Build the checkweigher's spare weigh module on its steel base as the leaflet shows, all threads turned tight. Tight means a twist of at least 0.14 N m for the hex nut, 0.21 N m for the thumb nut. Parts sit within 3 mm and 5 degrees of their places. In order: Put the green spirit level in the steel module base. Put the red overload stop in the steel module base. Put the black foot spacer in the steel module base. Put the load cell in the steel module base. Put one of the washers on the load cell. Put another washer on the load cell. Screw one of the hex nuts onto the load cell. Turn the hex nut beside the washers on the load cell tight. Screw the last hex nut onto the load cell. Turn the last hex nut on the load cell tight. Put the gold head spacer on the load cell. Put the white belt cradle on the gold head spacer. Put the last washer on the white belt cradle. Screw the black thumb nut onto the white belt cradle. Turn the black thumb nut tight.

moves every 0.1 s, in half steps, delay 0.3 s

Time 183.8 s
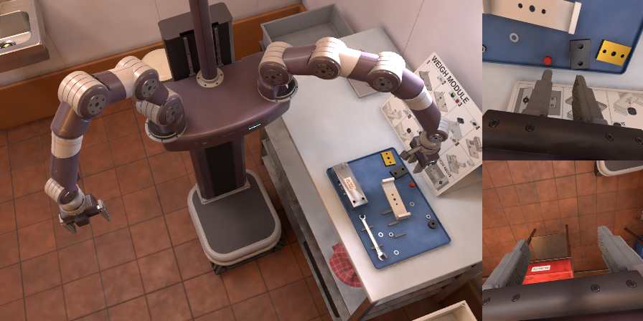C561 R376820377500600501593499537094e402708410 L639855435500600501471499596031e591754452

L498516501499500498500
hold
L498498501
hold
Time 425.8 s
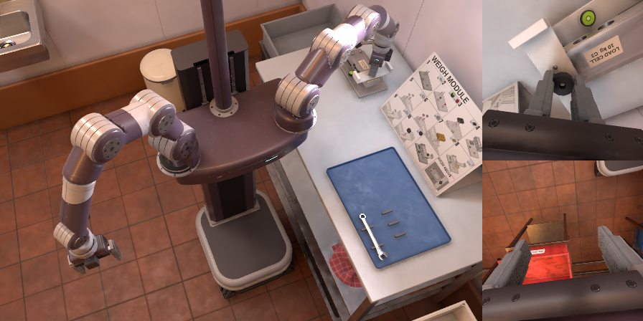C561 R388820347500600501593499537094e415708380 L618853548499600500553500585027e582752508

L500498500497606499500
L500498500497606499500
L500498500497606499500
L500498500499582498500
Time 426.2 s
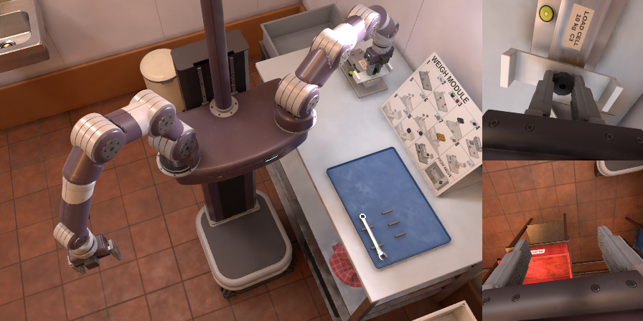C561 R388820347500600501593499537094e415708380 L618853548500600500597500524027e582752508

L500498500500542500500
hold
hold
L500498500500498500511
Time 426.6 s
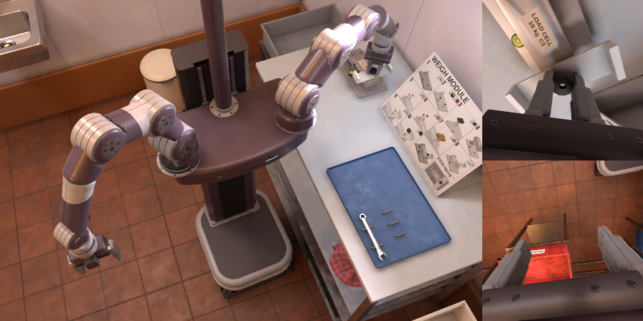C561 R389820347500600501593499537094e415708380 L618854548500600500592500461027e582753508

hold
hold
L498500496500500500500
L498498496500494500500
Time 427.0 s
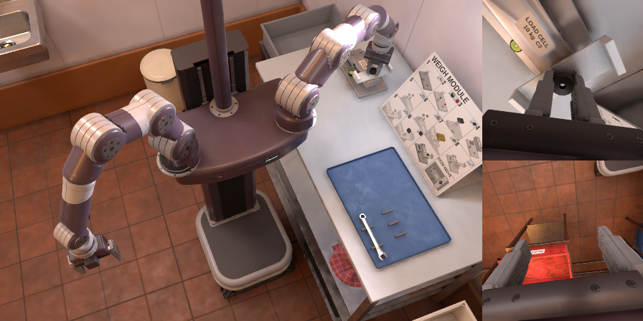C561 R388820347500600501593499537094e415708380 L618853548500600500591500459038e582753508

L499498498500458500500
L499498498501418502500
L499498498501398502500
L499498498501394502500
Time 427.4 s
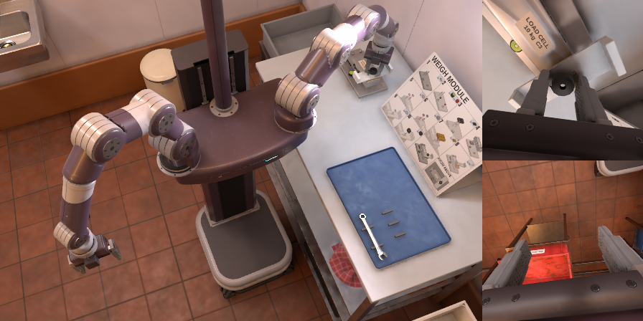C561 R389820347500600501593499537094e415708380 L618853548500600500593500463038e582752508

L499498498500394500500
L499498498500394500500
L499498498501394502500
L499498498501394502500
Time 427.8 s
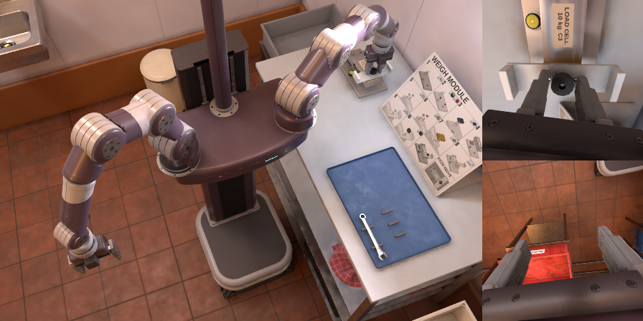C561 R389820347500600501593499537094e415708380 L618853548500600500594500535038e582752508

L501498497501394502500
L499498498501396502500
L499498498501396502500
L499498498500394500500
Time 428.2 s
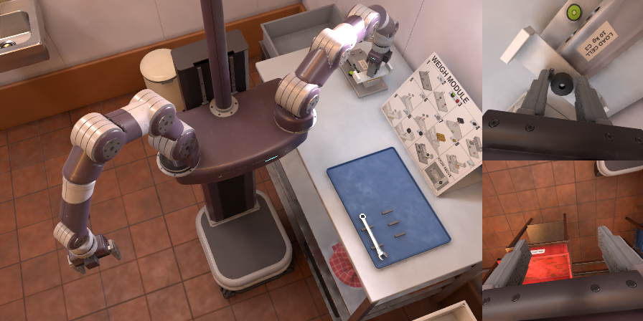C561 R389820347500600501593499537094e415708380 L618853548500600500543500590038e582752508

L499498498500394500500
L499500498501394502500
L499500498501394502500
L501498497501394502500
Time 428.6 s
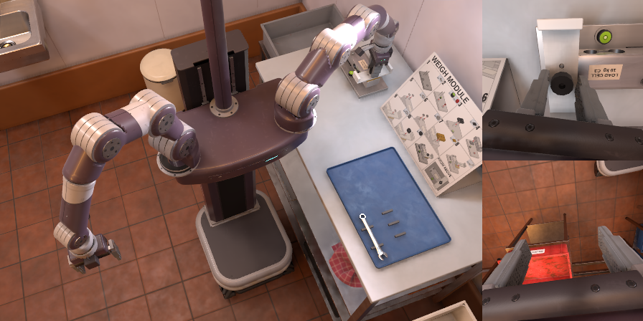C561 R389820347500600501593499537094e415708380 L618853548500600500469500595038e582752508

L499498498500394500500
L499498498502396499500
L499498498503396501500
L501498497501394502500
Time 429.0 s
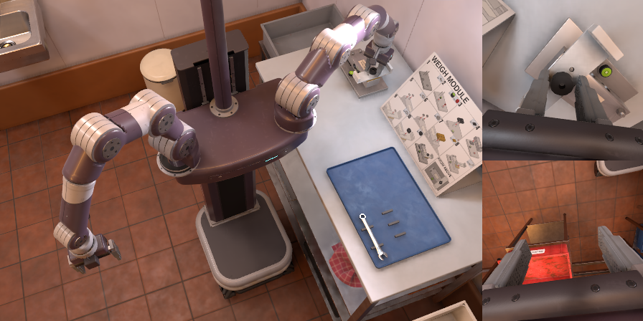C561 R389820347500600501593499537094e415708380 L618853548500600500411500546038e582753508

L499498498500394500500
L500498500500394500500
L500498500500394500500
L499498498501396502500
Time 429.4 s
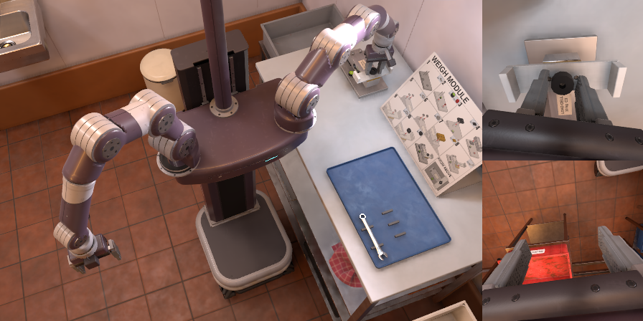C561 R388820347500600501593499537094e415708380 L618854548500600500404500472038e582752508

L499498498501396502500
L501498497503394501500
L499498498503394501500
L499498498500394500500
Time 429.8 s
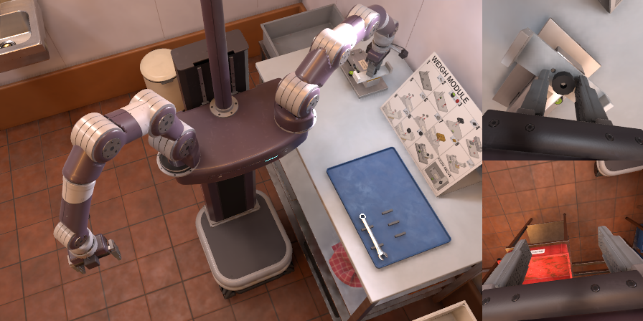C561 R388820347500600501593499537094e415708380 L618853548500600500450499413038e582753508

L499498498500394500500
L499498498501402502500
L499498498501438502500
hold
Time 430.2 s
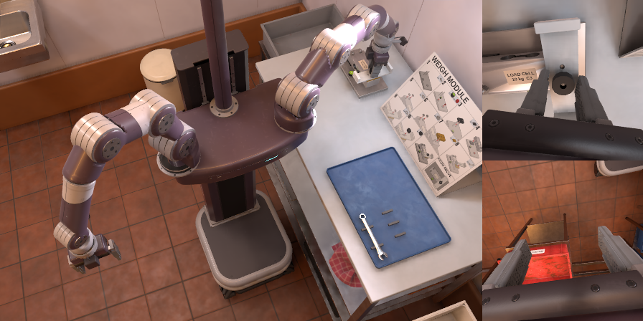C561 R389820347500600501593499537094e415708380 L618853548500600499525499403038e582752508

hold
L501498497502500499462
hold
hold
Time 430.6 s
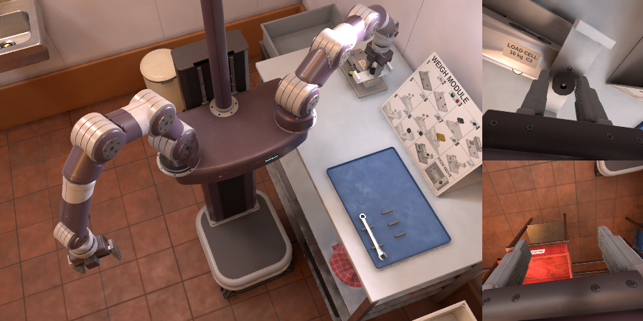C561 R389820347500600501593499537094e415708380 L618853548500600500559500419038e582753508

hold
L499498498500508500500
L499498498500544500500
L499498498500584500500
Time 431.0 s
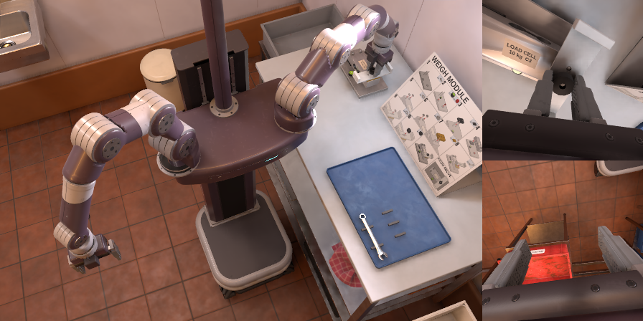C561 R389820347500600501593499537094e415708380 L618853548500600500559500419029e582752508

L499498498499604498500
L499498498499606498500
L500498500499608498500
L500498500497608499500
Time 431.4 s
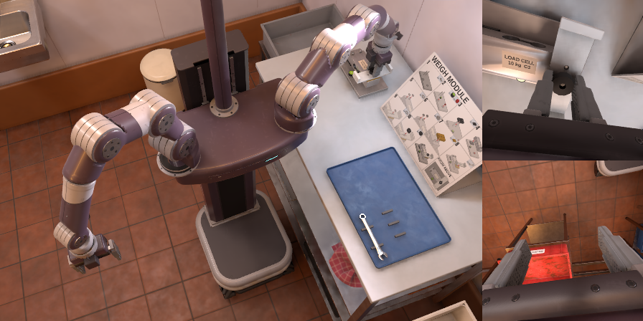C561 R389820347500600501593499537094e415708380 L618853548500600500522500402029e582752508

L500498500497608499500
L500498500497608499500
L500498500497608499500
L500498500497608499500
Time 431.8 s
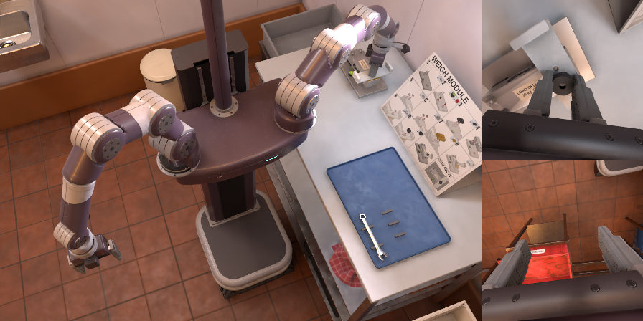C561 R388820347500600501593499537094e415708380 L618854548500600501447500415029e582752507

L500498500497606499500
L500498500497606499500
L500498500498608501500
L500498500500608500500
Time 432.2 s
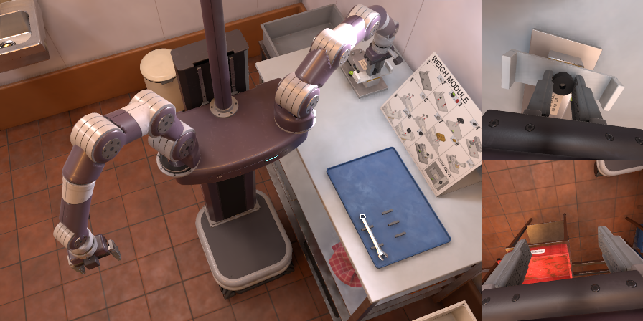C561 R388820347500600501593499537094e415708380 L618854548500600500403500478029e582752508

L500498500499608498500
L500498500499608498500
L500498500499608498500
L500498500499608498500
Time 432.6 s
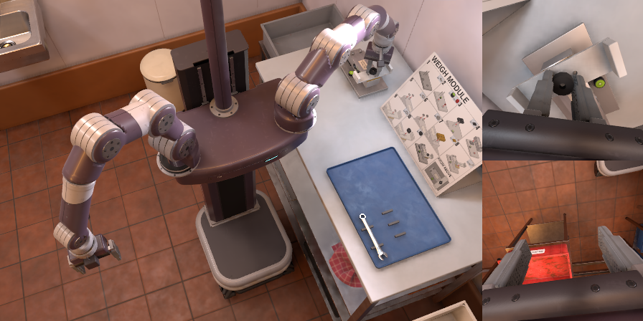C561 R388820347500600501593499537094e415708380 L618854548500600500415500553029e582752508

L500498500497608499500
L500498500497608499500
L500498500497608499500
L500498500497608499500
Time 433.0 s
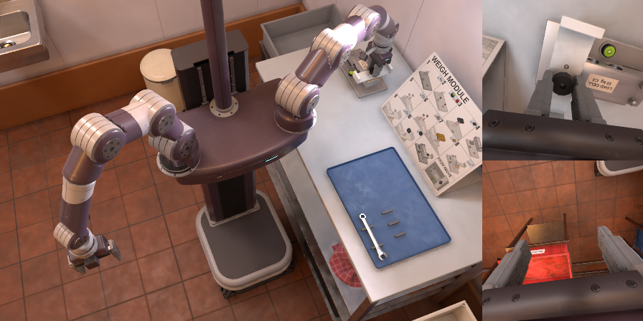C561 R388820347500600501593499537094e415708380 L618854548500600501477499597029e582752508

L500498500497608499500
L499498498497606499500
L499498498497608499500
L499498498497608499500
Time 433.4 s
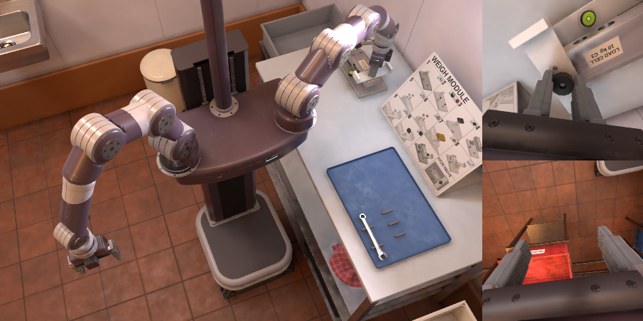C561 R388820347500600501593499537094e415708380 L618854548500600501553499585029e582752507

L499498498497608499500
L499498498498602501500
L499498498500566500500
L499498498500526500500
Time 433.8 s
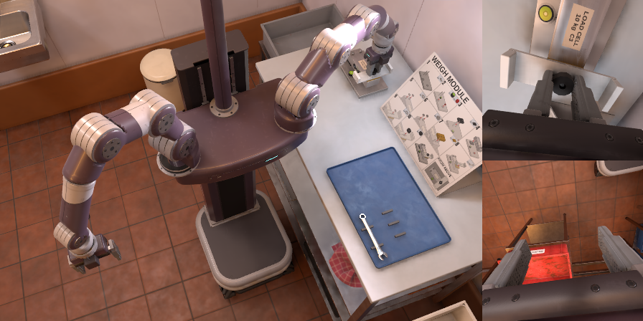C561 R389820347500600501593499537094e415708380 L618854548500600500597500524029e582752508

hold
hold
L499498498500502500511
hold
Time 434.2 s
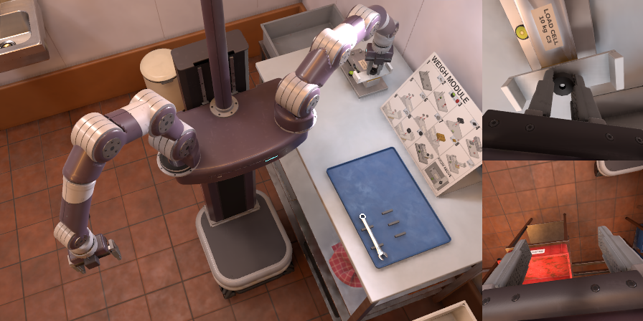C561 R389820347500600501593499537094e415708380 L618854548500600500599500486027e582753508

hold
hold
L499496498
L499482498
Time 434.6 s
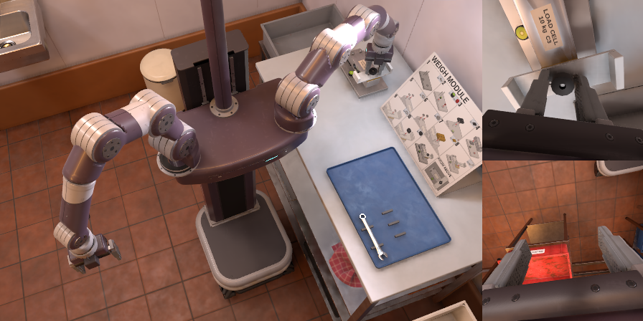C561 R389820347500600501593499537094e415708380 L618854548500600500599500485038e582753508

L499464498
L499442498
L497424495
L487414482500494500500
L473414469500486500500
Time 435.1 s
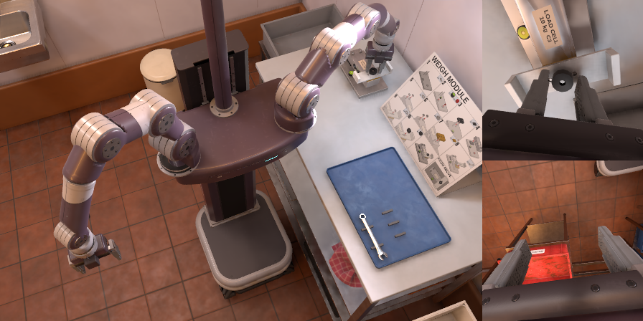C561 R389820347500600501593499537094e415708380 L618849548500600500599500485038e581747507

L458426452500478500500
L448440441498474501500
L447454437498472501500
L451462442499474503500
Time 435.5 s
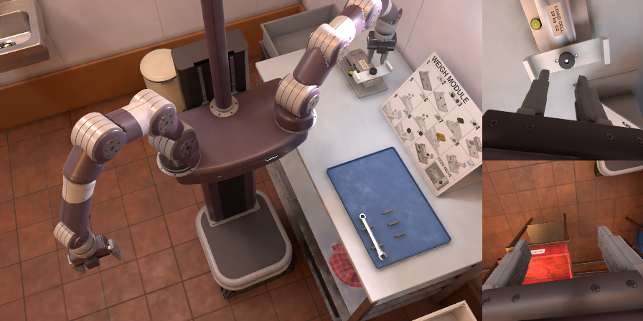C561 R389820347500600501593500537094e415708380 L614832544501600501600499492038e577730501

L462470454499480503500
L473480469498486501500
L485490483
hold
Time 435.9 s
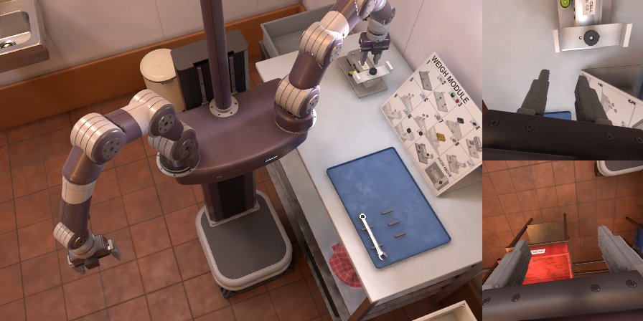C561 R388820347500600501593499537094e415708380 L604823532501600501599499510038e570717494

hold
hold
hold
hold
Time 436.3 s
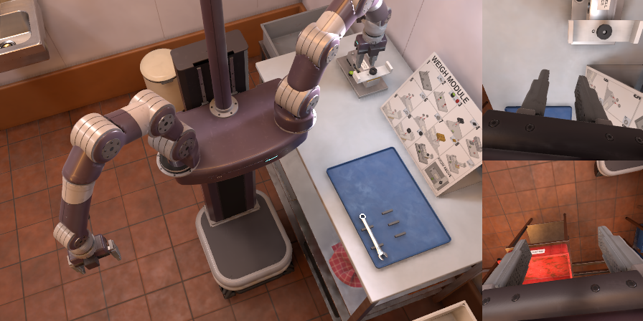C561 R388820347500600501593499537094e415708380 L601821529501600500599499515038e568715492

hold
hold
hold
hold
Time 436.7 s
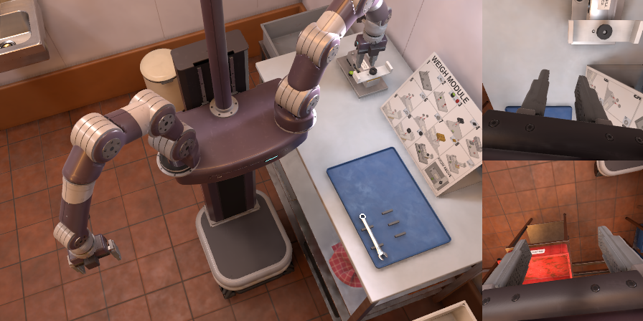C561 R388820347500600501593499537094e415708380 L601821529500600500599500515038e568715493

hold
hold
hold
hold
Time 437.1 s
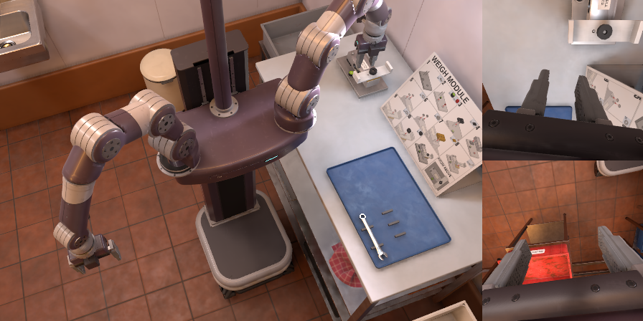C561 R388820347500600501593499537094e415708380 L601821529500600500599500515038e569715493

done
